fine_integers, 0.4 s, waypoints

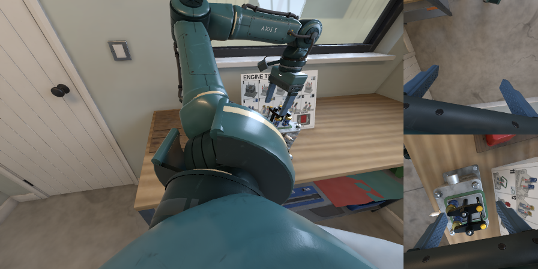R -118 -578 221, 0 0 -100, 37 -93 0, 87. L 488 53 225, 0 0 -100, 0 100 0, 110. Base. Head -77 40. Camera 48 -83 455, 17 -75 -64, -98 -22 0
-11774,-57752,22122,30814,5898,-28,8708,48796,5266,22479,-10,31412,0,11000,0,0,0,-13508,6967

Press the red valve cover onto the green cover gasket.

-3426,-60048,19621,30777,5874,98,8708,48799,5262,22456,-2,31418,-4,11000,3,15,6,-13479,6965
